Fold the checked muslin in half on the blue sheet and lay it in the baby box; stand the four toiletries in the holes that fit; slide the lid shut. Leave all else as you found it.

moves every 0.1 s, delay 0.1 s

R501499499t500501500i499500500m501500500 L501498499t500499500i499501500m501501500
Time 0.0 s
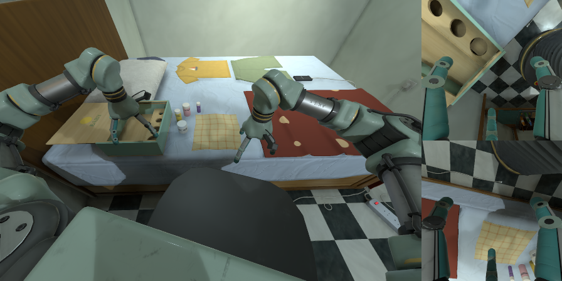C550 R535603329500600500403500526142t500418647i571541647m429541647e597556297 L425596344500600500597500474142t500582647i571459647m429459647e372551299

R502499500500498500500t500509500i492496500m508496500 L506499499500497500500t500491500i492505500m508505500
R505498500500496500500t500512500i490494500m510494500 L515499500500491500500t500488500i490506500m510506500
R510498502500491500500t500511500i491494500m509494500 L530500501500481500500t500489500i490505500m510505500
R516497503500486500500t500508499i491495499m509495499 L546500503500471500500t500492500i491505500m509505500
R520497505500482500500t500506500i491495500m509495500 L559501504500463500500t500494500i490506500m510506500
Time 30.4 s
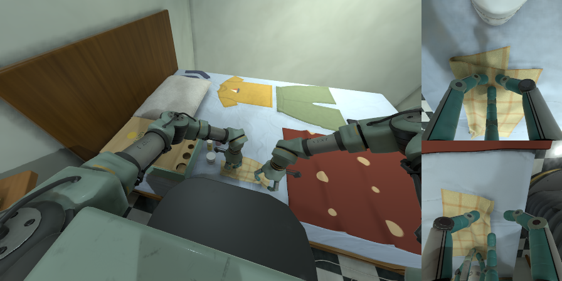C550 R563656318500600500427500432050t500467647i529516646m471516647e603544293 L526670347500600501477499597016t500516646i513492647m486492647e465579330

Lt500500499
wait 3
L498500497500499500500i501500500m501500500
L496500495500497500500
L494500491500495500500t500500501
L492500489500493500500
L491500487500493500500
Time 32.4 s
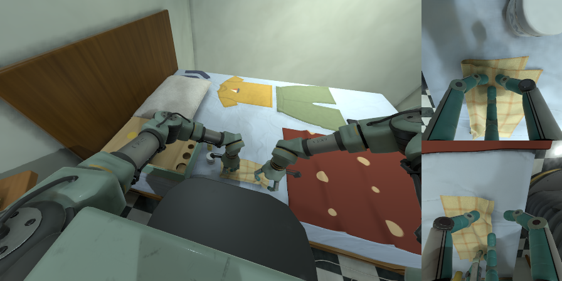C550 R563656318500600500427500432050t500467647i529516646m471516647e603544293 L522670341500600501465499594016t500516647i513492647m486492647e459579331

L493500487499493500500m500499500
L492499485500492500500t500499500
L492497485500492500500
L492493486500493501500t500500499
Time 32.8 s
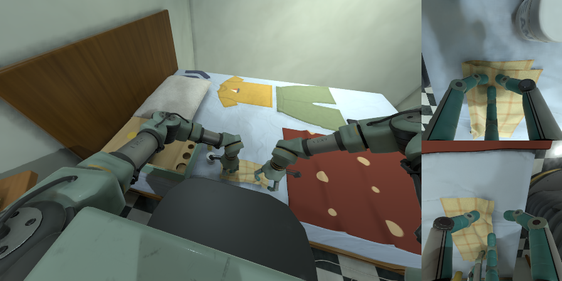C550 R563656318500600500427500432050t500467647i529516646m471516647e603544293 L520670339500600500460500592016t500516647i514492647m486492647e457580331

L493485488t500500499
L494477490500500500500i501499500m500501500
L492471488500505500500i499500500
L488468485499510500500t500500501
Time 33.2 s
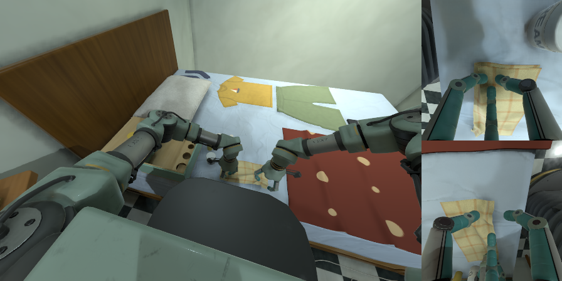C550 R563656318500600500427500432050t500467647i529516646m471516647e603544293 L518667335500600500455499589017t500516646i515491647m486492647e455578332

L487470483499511500500
L488474484499510500500i499501499
L491482489499507500500
hold
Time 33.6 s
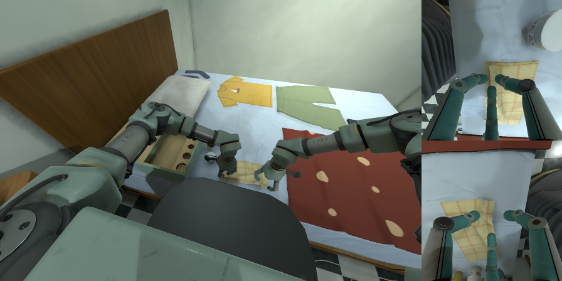C550 R563656318500600500427500432050t500467647i529516646m471516647e603544293 L515658330500600500465500594016t500516647i514492647m486492647e450571335

hold
hold
hold
R499501499501498502500 L501501499500500498500t500504500i504498500m497498500
R498504499502497505500e511512493 L503503498499499495500t500512500i511494500m490494500
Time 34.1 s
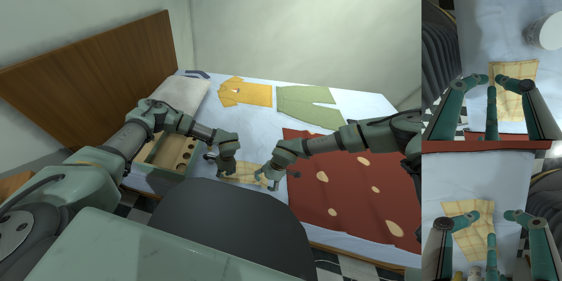C550 R563656318500600500427500432050t500467647i529516646m471516647e603544293 L514656329500600499467501594015t500516647i513492646m486492647e449570335

R498508500503494509500e521522484 L506507497499499491500t500517500i515491501m485491500
R497512500503492513500e527530478 L508511496498498487500m488493500
R498515500504490515500e529535474 L508514495498498486500i507496500
R498516500504490514500e525538474 L507516496498497486500
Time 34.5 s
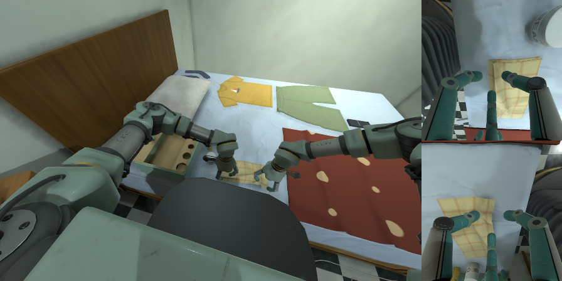C550 R562658318493600501431496428050t500467647i529516646m471516647e608549289 L516658328507600498467504594045t500531647i526485647m474485647e446573334

R499516499503493510500e517534480 L506516497499498489500
R499515500e509528487 L503516498
R499515499 L502514499
R499514499 L501514499
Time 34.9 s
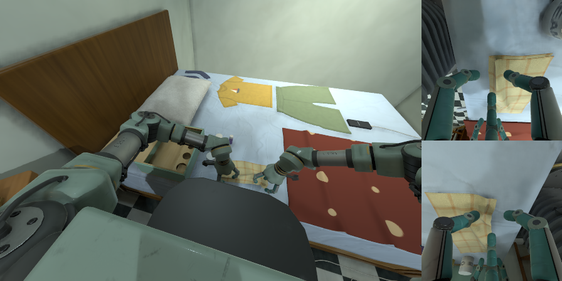C550 R562663319480598503438490422050t500467647i529516646m471516647e614559283 L518663328519598497465510593050t500533647i528484647m472484647e441580332

R499514499 L500514499
R499513499 L500513499
R499511500 L499511499
R499508500 L500508499
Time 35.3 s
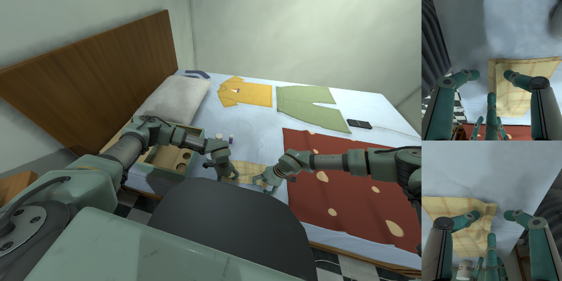C550 R561668319480598503438490422050t500467647i529516646m471516647e614564282 L518668327520598497465510593050t500533647i528484647m472484647e441583330

hold
hold
hold
R500500499t500503500i497498500m504498500 L499501499t500496500i496502500m504502500
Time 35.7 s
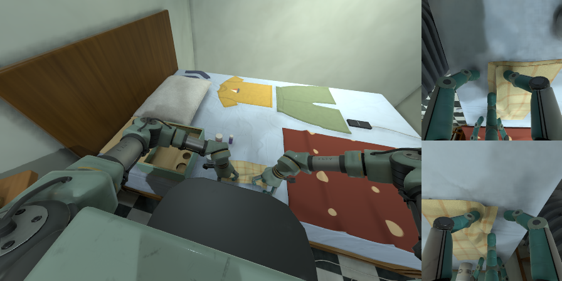C550 R562670319480598504438490422050t500467646i529516646m471516647e614565283 L518670328520598497465510593050t500533647i528484647m472484647e442585330

R501499499t500504500i496498500m505497499 L498500500t500495500
Ri496498500 Lt500495500i496502500m504503500
R502499499t500504500i496498500m505497500 L497499499t500495500i496502500m504503500
Rt500504500i496498500 L497500499t500495500i496502500m504503500
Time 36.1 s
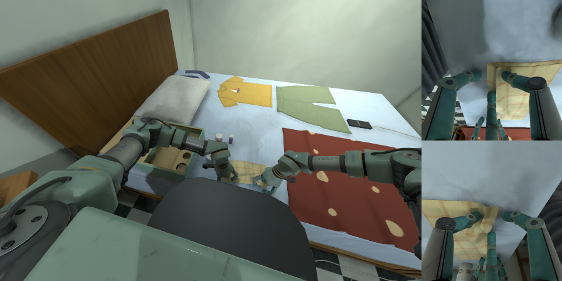C550 R562670319480598504438490422042t500471646i525514646m475514646e614565282 L518670328520598498465510593041t500528647i525486646m475486647e441585330

R502500499t500504500i496498500m504498500 L497500499t500495500i496502500m505502500
R502500499t500504500i496498500m505498500 L497500500t500495500i496502500m505502500
R502500499t500504500i496498500m505497500 Lt500495500i496503500m505502500
R502500499t500504500i496498500 L497500500t500495500i496503500m505503500
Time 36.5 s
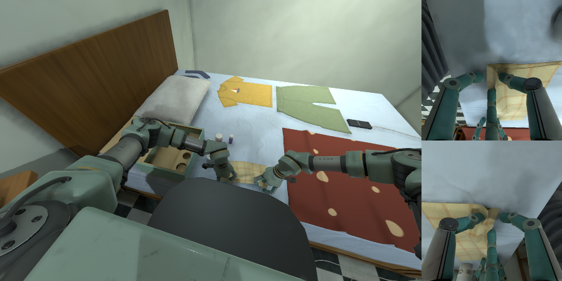C550 R563670319480598504438490422032t500475646i521512647m480512647e614565282 L517670328520598497465510593030t500522647i520488647m481489647e441585330

R502500499t500504500i496497500m504497500 L497500500t500495500i496503500m505503500
R502500499t500504500i496497500m505497500 L497500500t500495500i496502500m505503500
R502500500t500504501i496497500m505497500 L497500501t500495500i496502500m505503500e501497501
R502500500t500504500i496498500m505497499 Lt500495500i495502500m505503500
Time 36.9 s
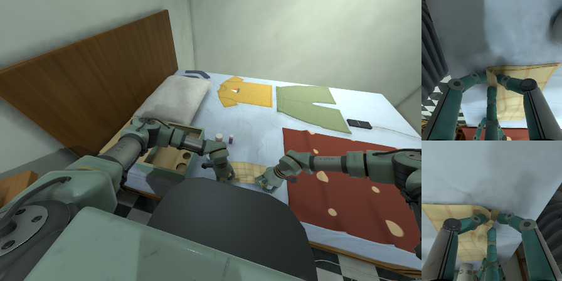C550 R563670319480598504438490422022t500480646i516509647m484509647e614565282 L517670328520598497465510593018t500516646i516491647m486492647e440585330

R502500499t500504500i495498500m506497499 L497500501t500495500i496502500m505503500
R502500499t500505500i495498500m506497499 Lt500496500i495503500
R502500499i495497500 L497500500t500499500i499501500m502501499
R502500499t500505500 Lt500495497i493505496m508505495
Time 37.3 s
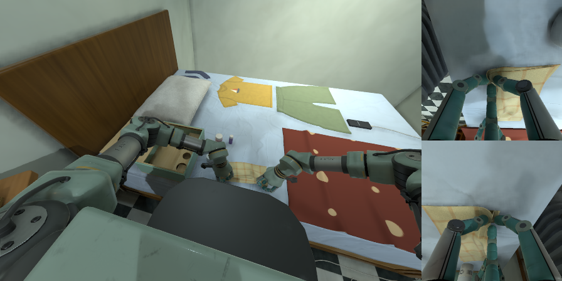C550 R564670320480598504438490422011t500485647i511507647m490507647e614565282 L516670329520598497465510593008t500512647i511493647m491494647e440584330

Rt500505500m501498500 L498500500t500490495i487508492m514509491
Rt500505498i494496497m506495497 Lt500487493i484510489m516511489
Rt500509495i488492492m514491492 Li487509491
Rt500511494i485491491m517490490 Lt500488494m513510491
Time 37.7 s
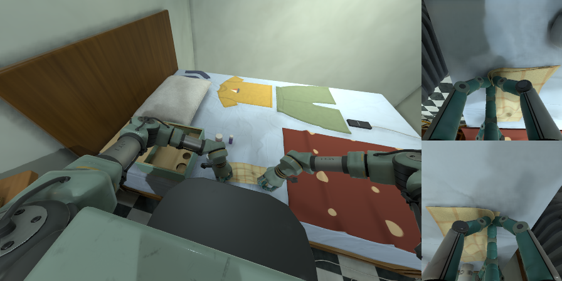C550 R564670320480598504438490422003t500490646i507505646m492505646e615565281 L516670329520598497465510593001t500510646i506494644m495495645e439584330

Rt500509495i488492492m513492492
Ri488493493
Rt500510495i487492492m513492492
Rt500511494i485491490m515491490
R500498500
R499495500500501499500 L500495500500501502500
R499489501499502497500e499496502 L500489501500502503500
R499479504499503495500e499490504 L502479503501503506500
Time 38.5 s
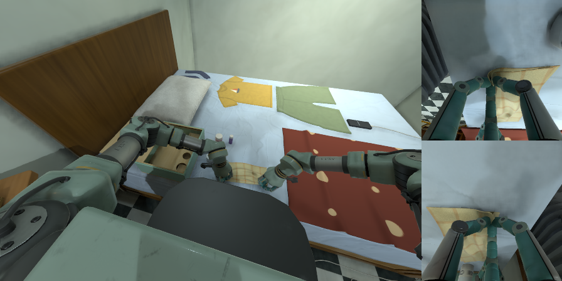C550 R565670320480598504438490422000t500490646i506504646m494504646e615565281 L516670329520598497465510593001t500510646i506494644m495495645e440584330

R499468507498503493500e496484508 L503469506501503507500
R501456514498501491500e494470512 L504456511502502509500
R502446520498499491500 L505446516501500509500
R503440524498498491500 L505440519501498509500
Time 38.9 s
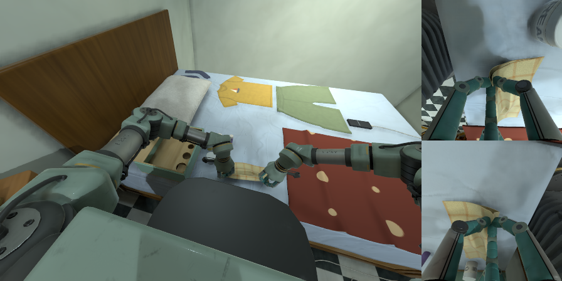C550 R565660322487599502435493424000t500490646i506504646m494504646e614560283 L516661331512599498467506594001t500510646i506494644m495495645e443577333

R504438526498497491500 L506437519501497509500
R507438526499495492500 L508438515501495508500
R510440527499492493500 L511440510501492507500
R514444527500486495500 L516444501501486505500
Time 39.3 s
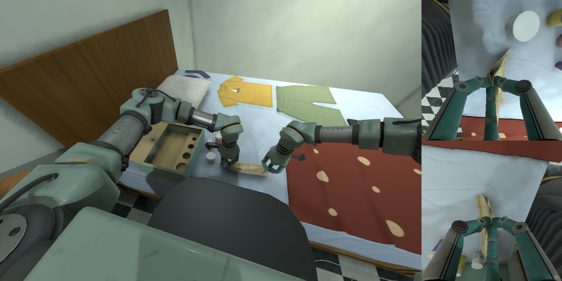C550 R567642330496600501438498422000t500490646i506504646m494504646e611546287 L518642337503600499464502593001t500510646i506494644m495495645e449562336

R518448527500480497500 L520448494501480503500
R521452526500475499500 L524453487500475501500
R523456526500473499500 L527457483500473501500
R522461526500472500500 L529462480500472500500
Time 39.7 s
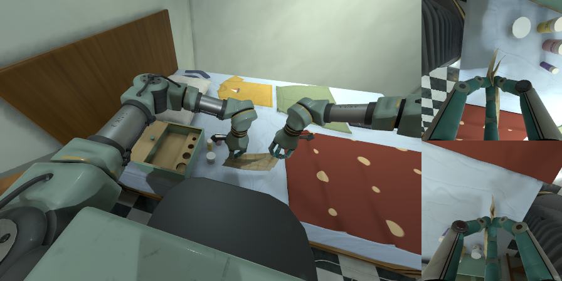C550 R572626339499600500455500411000t500490646i506504646m494504646e609535287 L524626336500600500445500584001t500510646i506494644m495495645e455552337

R520467526500472500500 L531467480500472500500
R517474525500472500500 L531474480500472500500
R515478524500472500500 L532479481500472500500
R513483523500471499500 L532483481500472500500
